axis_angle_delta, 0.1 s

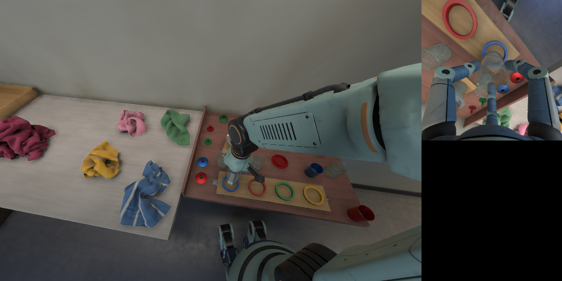R 269 90 916, 0 -1 -100, 0 100 -1, 50, tips 0 -32 146, 30 17 146, -29 16 146. Base. Camera 51 203 1426, 60 -6 -80, -10 -100 0

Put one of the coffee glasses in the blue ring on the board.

position: -0.4 0.7 -2.0; rotation: 0.89 0.46 0.03 0.4; gripper: 3.5; thumb: 0.0 0.9 -0.3; index: -1.1 -0.7 -0.4; middle: 1.0 -0.6 -0.4
